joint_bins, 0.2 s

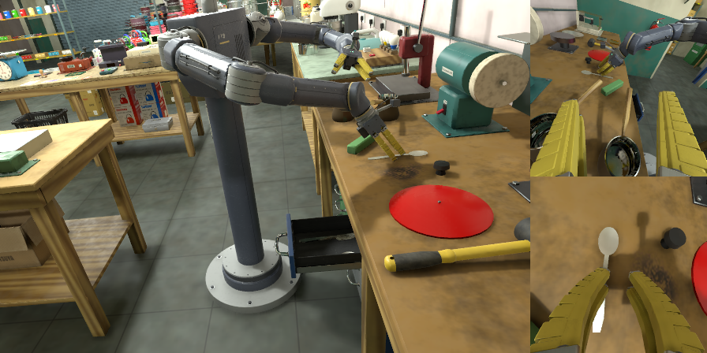R joints 83 24 -104 83 69 -57 -122, 768 -68 355, 55 20 -81, 52 -84 15, 30. L joints 36 75 -48 127 -68 26 -34, 500 232 531, 44 -85 -30, -79 -52 32, 110. Camera 1074 -1153 885, -54 70 -46, 82 56 -12

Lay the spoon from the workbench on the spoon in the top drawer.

128 144 127 157 117 120 145 67 128 128 128 128 128 128 128 255
